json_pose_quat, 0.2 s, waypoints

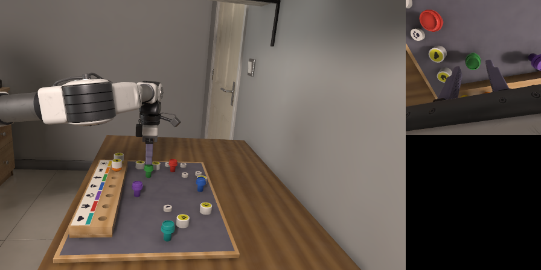R 736 93 82, 1 0 -100, -25 -97 0, 45. Base. Camera 478 -851 459, 41 87 -28, 91 -41 9
{"arm": {"position": [0.736, 0.093, 0.082], "rotation": [0.000, -0.992, 0.124, -0.003], "gripper": 0.045}, "base": [0.000, 0.000, 0.000]}

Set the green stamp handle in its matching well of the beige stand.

{"arm": {"position": [0.736, 0.093, 0.077], "rotation": [0.000, -0.992, 0.125, -0.004]}}
